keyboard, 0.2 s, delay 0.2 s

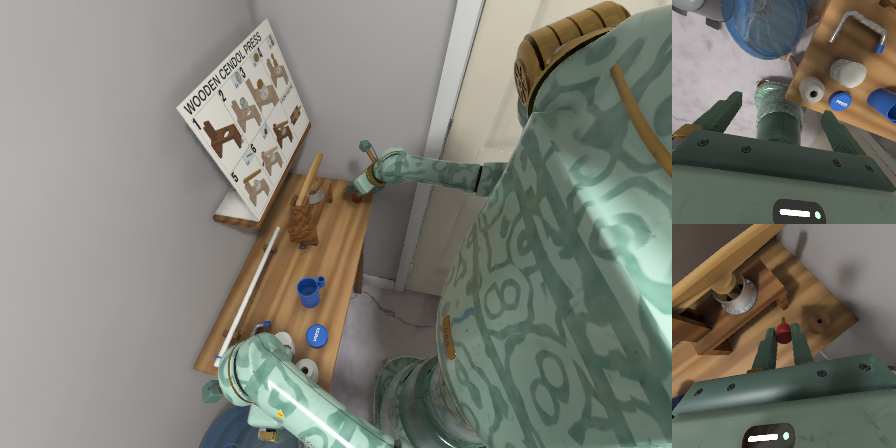R 22 675 691, -50 74 45, 66 -1 75, 20. L -127 642 105, 0 100 0, 7 0 100, 110. Base. Camera 1620, -4 78 62, 100 5 0

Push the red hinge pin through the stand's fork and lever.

R> a3 r3 s13 i6 q5 j3 x20
